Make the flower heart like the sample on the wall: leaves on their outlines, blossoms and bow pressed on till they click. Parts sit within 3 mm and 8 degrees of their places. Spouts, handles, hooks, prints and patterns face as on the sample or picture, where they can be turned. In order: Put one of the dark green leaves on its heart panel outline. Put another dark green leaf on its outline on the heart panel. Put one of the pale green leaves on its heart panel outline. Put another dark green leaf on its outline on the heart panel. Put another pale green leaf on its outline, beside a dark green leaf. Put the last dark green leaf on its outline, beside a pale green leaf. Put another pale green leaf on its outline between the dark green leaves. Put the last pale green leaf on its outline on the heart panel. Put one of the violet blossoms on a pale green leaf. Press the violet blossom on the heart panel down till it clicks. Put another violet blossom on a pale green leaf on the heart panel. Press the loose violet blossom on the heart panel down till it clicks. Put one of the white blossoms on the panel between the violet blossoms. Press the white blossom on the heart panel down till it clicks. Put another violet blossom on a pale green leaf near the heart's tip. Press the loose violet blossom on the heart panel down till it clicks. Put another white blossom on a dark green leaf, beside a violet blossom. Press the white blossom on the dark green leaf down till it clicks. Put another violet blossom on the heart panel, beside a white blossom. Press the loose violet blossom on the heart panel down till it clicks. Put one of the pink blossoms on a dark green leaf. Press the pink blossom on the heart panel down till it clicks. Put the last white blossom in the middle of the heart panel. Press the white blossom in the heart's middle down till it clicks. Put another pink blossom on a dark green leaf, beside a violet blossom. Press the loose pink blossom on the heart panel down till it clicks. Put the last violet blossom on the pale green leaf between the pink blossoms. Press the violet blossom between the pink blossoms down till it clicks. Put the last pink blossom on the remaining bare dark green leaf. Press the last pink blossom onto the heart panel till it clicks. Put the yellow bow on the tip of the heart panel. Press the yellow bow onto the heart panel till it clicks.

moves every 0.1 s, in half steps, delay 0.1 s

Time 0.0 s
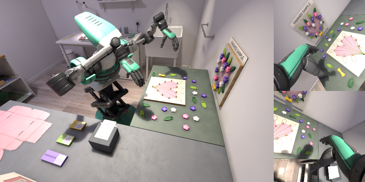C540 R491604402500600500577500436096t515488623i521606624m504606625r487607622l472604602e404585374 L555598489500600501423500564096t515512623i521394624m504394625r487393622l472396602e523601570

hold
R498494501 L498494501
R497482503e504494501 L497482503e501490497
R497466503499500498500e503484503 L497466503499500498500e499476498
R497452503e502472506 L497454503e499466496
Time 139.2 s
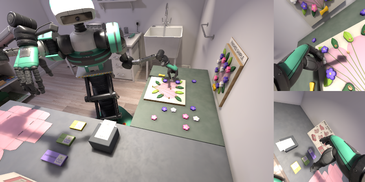C540 R405566355501600500519500402096t515488623i521606624m504606625r487607622l472604602e324552396 L563650466501600500401501512006t515462624i523442625m506441625r490460566l479461559e473635512

L504478501t500513500i500487500m500488500
L517472501500504500500t501514500i500487500m500487500
L537472499500510500500t501509500i500492500m500492500
L566480498498518501500
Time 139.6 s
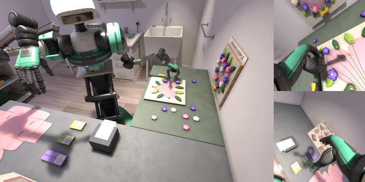C540 R406566355501600500519500402096t515488623i521606624m504606625r487607622l472604602e324552396 L565647466500600500401500513035t515478624i524428625m507428625r490460566l479461559e476634512

L590492499498524501500t500501500
L602496499499528498500
L602500499499528498500
L602510497499528498500
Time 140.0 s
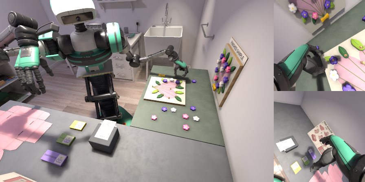C540 R406566355501600500519500402096t515488623i521606624m504606625r487607622l472604602e324552396 L582644466499600500404499529043t515482624i524425625m507424625r490460566l479461559e491630511

L600522497499528498500
L594534497499526498500
L582540499499522498500
L558536498497516499500
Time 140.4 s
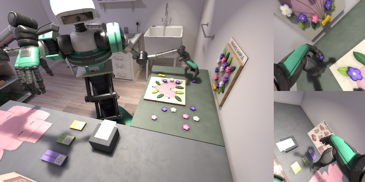C540 R406566355501600500519500402096t515488623i521606624m504606625r487607622l472604602e324552396 L602648466499600500412499547043t515482624i524425625m507424625r490460566l479461559e506622507

L534528500499508496500
L513520500499504496500
L502514499
L500508500500500500500
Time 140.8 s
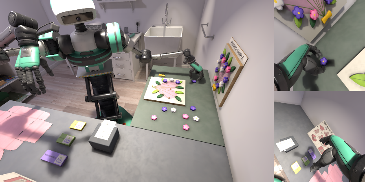C540 R406566355501600500519500402096t515488623i521606624m504606625r487607622l472604602e324552396 L611654466500600500416500554043t515482624i524425625m507424625r490460566l479461559e512619504

L500504500
hold
hold
hold
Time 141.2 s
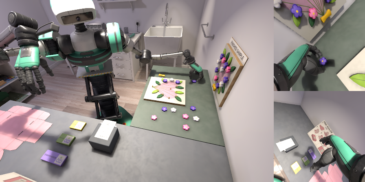C540 R406566355500600500519500402096t515488623i521606624m504606625r487607622l472604602e324552396 L611656465500600500416500554043t515482624i524425625m507424625r490460566l479461559e512619503

L501510497
L501520497t500497500i500502500m500502500
L501520497t500495500i500504500m500505500
L499516498t500495500i500504500
Lt500495500i500504500m500505500
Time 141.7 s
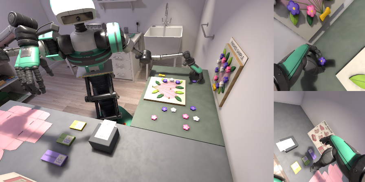C540 R406566355501600500519500402096t515488623i521606624m504606625r487607622l472604602e324552396 L611659465500600500416500554039t515480624i524426625m507426625r490460566l479461559e512619503

L500502500t500496500i500504500m500505500
Lt500496500i500504500m500505500
Lt500501500i500504500m500499500
Lt500497499i500501500m500501499
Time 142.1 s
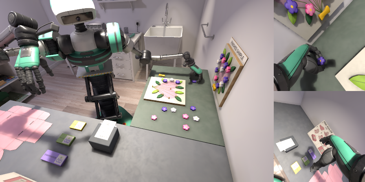C540 R406566355501600500519500402096t515488623i521606624m504606625r487607622l472604602e324552396 L611660465500600500416500554031t515477625i524431625m507431626r490460566l479461559e511620503

Lt500491498i500502500m500503499r500500498l500500499
Lt501485497i499504499m499507498r500500497l500500497
Lt501489498i499504499m499505499
L498498501m500506498r500500497
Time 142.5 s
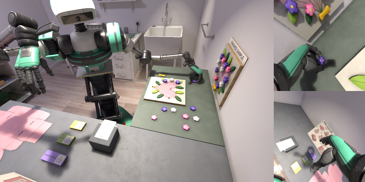C540 R406566355501600500519500402096t515488623i521606624m504606625r487607622l472604602e324552396 L611660465500600500416500554029t515475624i524431626m506431625r490460564l479461558e511619503

L493492498i500505499r500500497l501499497
L484482495500504500500
L458468486500508500500r500500497
L433458480500512500500r500499497l500500498
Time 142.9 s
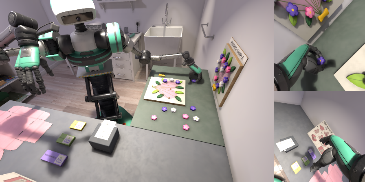C540 R406566355500600500519500402096t515488623i521606624m504606625r487607622l472604602e324552396 L610658464500600500416500555029t515475624i524431625m507431625r490460561l479460555e511620503

L414450473500514500500
L404446470500516500500t501488497i499505498m499507498r500499497l500500498
L402448468501518502500t501487497i499506498m499508498l500499498e462512531
L402454468501518502500t501486497r500499498
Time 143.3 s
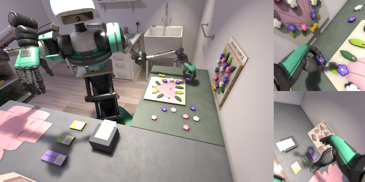C540 R406566355500600500519500402096t515488623i521606624m504606625r487607622l472604602e324552396 L591647458501600500423501563028t515475624i524432625m506431625r490459558l479460552e502625509

L404470468501518502500
L402488468499518503500i499506499r500499499l500499499
L402498468499518503500r499499499
L401498467499516503500
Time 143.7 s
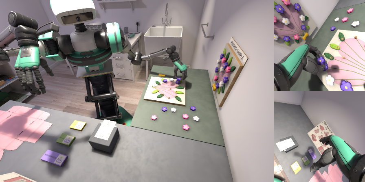C540 R406566355500600500519500402096t515488623i521606624m504606625r487607622l472604602e324552396 L573642452501600500430500572028t515475624i524432625m506431625r490458556l478459551e493627514

L401500467501516502500
L401500467501518502500
L402502468501518502500
L404504468499518503500
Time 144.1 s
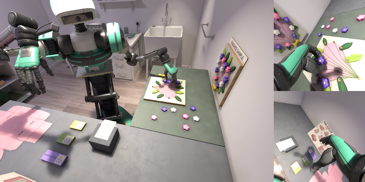C540 R406566355500600500519500402096t515488623i521606624m504606625r487607622l472604602e324552396 L550642444501600500440500580028t515475624i524432625m506431625r490458556l478458551e483630517

L413512471498516501500e469488533
L424520474500512500500e485470551
L446526484501510502500e497466549
L467526489e495478529
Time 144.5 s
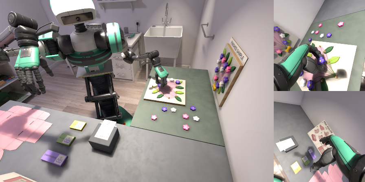C540 R406566355501600500519500402096t515488623i521606624m504606625r487607622l472604602e324552396 L533646438501600500449500586028t515475624i524432625m506431625r490458556l478458551e476628523

L486520496t501488498i499505499m500507498r500499500
L497514497t500491498i499504499m500506498
Le502496506
L500502500
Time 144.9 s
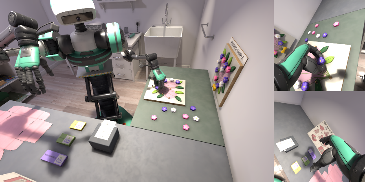C540 R406566355501600500519500402096t515488623i521606624m504606625r487607622l472604602e324552396 L530650437500600500450500587029t515475625i524432625m506431625r490457556l478458551e475625527

Le507492510
hold
hold
hold
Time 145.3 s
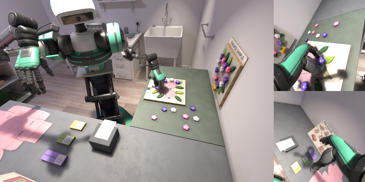C540 R406566355501600500519500402096t515488623i521606624m504606625r487607622l472604602e324552396 L530650437500600500450500587029t515475624i523432625m506432625r490457556l478458551e476623528

L502506499500498500500
L502512499500496500500
L502514499
L500514500
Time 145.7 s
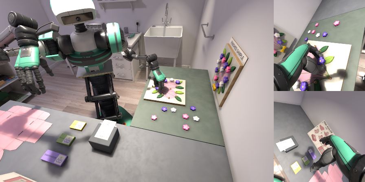C540 R406566355501600500519500402096t515488623i521606624m504606625r487607622l472604602e324552396 L530651437500600500449500586029t515475624i523432625m506432625r490457556l478458551e476624528

L500512500
L500508500
L500504500
hold
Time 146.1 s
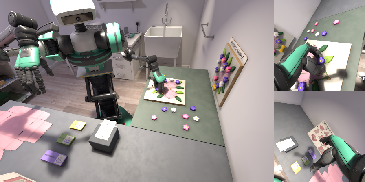C540 R406566355501600500519500402096t515488623i521606624m504606625r487607622l472604602e324552396 L530653437499600500449500586029t515475624i523432625m506432625r490457556l478458551e475624528

hold
L500502500t500492498i500503499m500504498
Lt500497500i500501500m500501500
Lt500501500i500499500m500499500
Lt500501500i500498500m500499500
L500502500t500502500i500498500m500498500
L500498500t500502500i500497500m500498500
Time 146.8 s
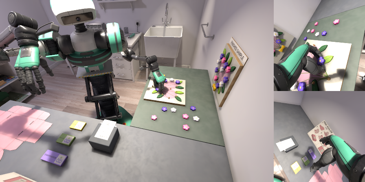C540 R406566355501600500519500402096t515488623i521606624m504606625r487607622l472604602e324552396 L530654437500600500449500586032t515477625i524431625m506430625r490457556l478458551e475624528

L499484503t500504500m500496500
L499468504499500498500t500496500i500502500m500503500r500503510l501503509
L499472503t500489500i500509500m500510500
L500484500t500486500i500511500m500512500
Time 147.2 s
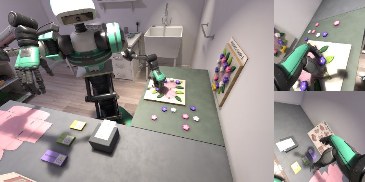C540 R406566355501600500519500402096t515488623i521606624m504606625r487607622l472604602e324552396 L530651438500600500449500586036t515479625i524428625m506428625r490458557l478459552e475624528

Lt500488500i500511500m500511500
Lt500496499i500502500m500502499
Lt501491497i499504499m500505498r500500498l500499498
Lt500500499i500501500m500501500r500500501l500499500
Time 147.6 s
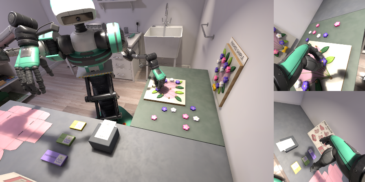C540 R406566355501600500519500402096t515488623i521606624m504606625r487607622l472604602e324552396 L530649438500600500449500586010t515465624i524440625m506440625r490460566l479461559e476624528

L500502500t500496499i500503500m500503500r500500499
L500504500t500493498i500504499m500504499r500499498l500500498
L500504500t501488497i499506498m500505498r500500497l501500497
L501506502t500504501i500499500m500499500r500500501l500501501
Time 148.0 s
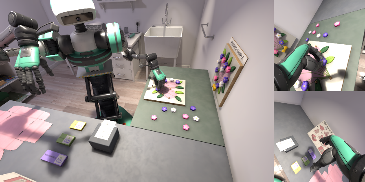C540 R406566355501600500519500402096t515488623i521606624m504606625r487607622l472604602e324552396 L530649437500600500449500586000t515458622i523443625m506444624r490459564l478460558e476624528

L501512502t500503501i500501500m500500501r500500501l500500501
L498516501t499508503i501498502m500497502r500500502l500500502
L500518500i500499501r500500501e499494504
L500520500t500504502l501500501e503490510
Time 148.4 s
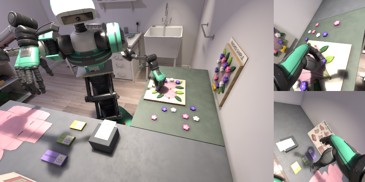C540 R406566355501600500519500402096t515488623i521606624m504606625r487607622l472604602e324552396 L530651437501600499449501586001t515460623i523445625m506444625r490460565l478461559e475624528

L499522503t500505502i501497501r500500501e502492508
L501522502e497498505
Lt500507502i501497501m500498501e494500502
Lt500508502i501497501
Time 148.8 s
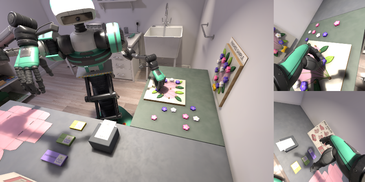C540 R405566355501600500519500402096t515488623i521606624m504606625r487607622l472604602e324552396 L530651437501600499449501586001t515460624i523444625m506443625r490460566l479461559e476622530

L501520502t500511502i501494501m501495501
L501508502t500516502i501489501m501491501
L501496502t500514502i501492501m501493501
L502486499t500520501i501487501m500489501
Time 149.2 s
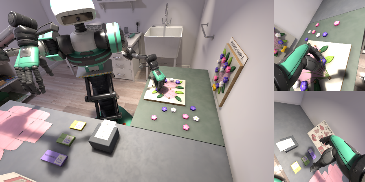C540 R406566355501600500519500402096t515488623i521606624m504606625r487607622l472604602e324552396 L530651438500600500449500586012t515466624i524440625m507439625r490460566l479461559e476622530

L503478497i500485500m500486500
L507470481500502500500t500509499
L517468461t500504500i499494500
L529478432500504500500t500501500m500498500
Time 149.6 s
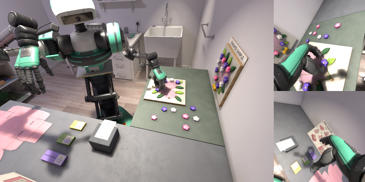C540 R406566355501600500519500402096t515488623i521606624m504606625r487607622l472604602e324552396 L531646435500600500449500586042t515482624i524424625m507425625r490460566l479461559e480622528

L538490410500506500500i500501500
L543496398500506500500
L544498396500506500500
L542508396500506500500
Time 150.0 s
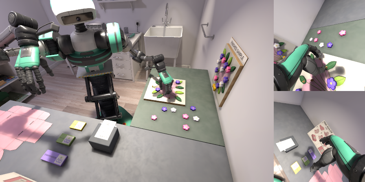C540 R406566355500600500519500402096t515488623i521606624m504606625r487607622l472604602e324552396 L539644417500600501453499588043t515482625i524425626m507424625r490460566l479461559e497624515

L541522399497506499500
L537534406497504499500
L532540416497504499500
L523536440497504499500
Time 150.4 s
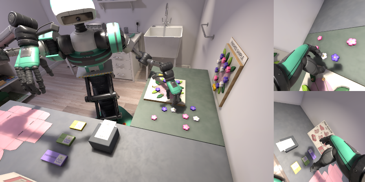C540 R406566355500600500519500402096t515488623i521606624m504606625r487607622l472604602e324552396 L548649397500600501456499590043t515482625i524425625m507424625r490460566l479461559e511622498

L514530464
L506522486
L499514496
L498508501
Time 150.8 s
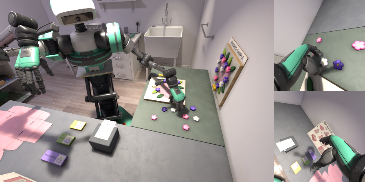C540 R406566355500600500519500402096t515488623i521606624m504606625r487607622l472604602e324552396 L551655390500600500457500590043t515482625i524425625m507424625r490460566l479461559e513622491

hold
hold
hold
L498512501
L498522501t500497500i500503500m500503500
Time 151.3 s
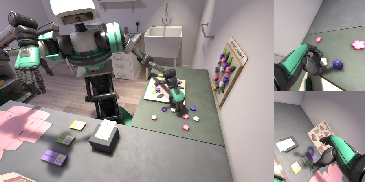C540 R406566355501600500519500402096t515488623i521606624m504606625r487607622l472604602e324552396 L551656390500600500457500590043t515482625i524425625m507424625r490460566l479461559e513622491

L498524501t500495500i500505500m500505500
L500516500t500495500i500505500m500505500
L500510500t500495500i500505500m500505500
Lt500495500i500505500m500505500
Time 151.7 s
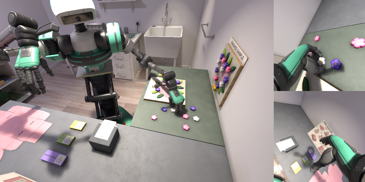C540 R406566355501600500519500402096t515488623i521606624m504606625r487607622l472604602e324552396 L551660390500600500457500590035t515478625i524429625m507428625r490460566l479461559e511623491

Lt500495500i500506500m500505500
Lt500497499i500502499m500501499
Lt501491498i499503499m499503499r500500498l500500499
Lt502485496i499505498m499505498r500500497l500500497
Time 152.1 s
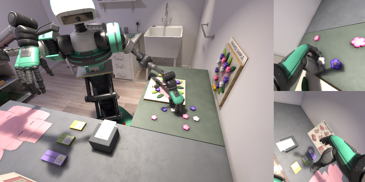C540 R406566355501600500519500402096t515488623i521606624m504606625r487607622l472604602e324552396 L551660390500600500457500590030t515477625i524432626m507432626r490460566l479461559e511623491

Lt502484496i499507498m499506498
Li499508498m500507497r500500497
L499496503r500500497l501499498
L498490507t501486497m500507498l501499498
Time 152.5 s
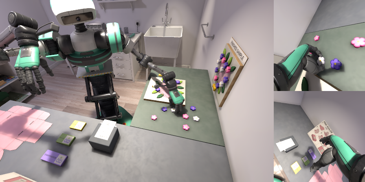C540 R406566355501600500519500402096t515488623i521606624m504606625r487607622l472604602e324552396 L551660390500600500457500590028t515475624i524432625m506431625r490460563l479461557e511623491

L494480514500498500500r500500497l501499498
L486470536500496500500l500500498
L479462559503492501500r500499497l500500498
L473452574503490501500
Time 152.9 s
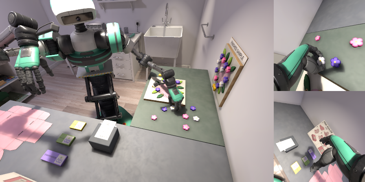C540 R406566355500600500519500402096t515488623i521606624m504606625r487607622l472604602e324552396 L549657394500600499456501590028t515475624i524432625m506432625r490460560l479460554e511623495

L469448581500488500500r500499498l500499498
L468456584500488500500
L469470581503490501500
L471488574503490501500r500499499l500499499
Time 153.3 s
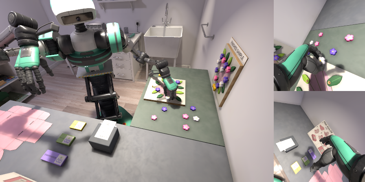C540 R406566355501600500519500402096t515488623i521606624m504606625r487607622l472604602e324552396 L543647410501600499449501586028t515475624i524432625m506432625r490459557l478459552e504624508

L475504567503492501500
L482516548503494501500
L488518529500496500500t500485497r499499499
L495516512500498500500
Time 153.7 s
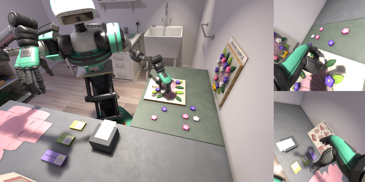C540 R406566355501600500519500402096t515488623i521606624m504606625r487607622l472604602e324552396 L537647423500600500444500583028t515475624i524432625m506432625r490458557l478458551e494624518

L499512503
L500508500
L500504500
hold
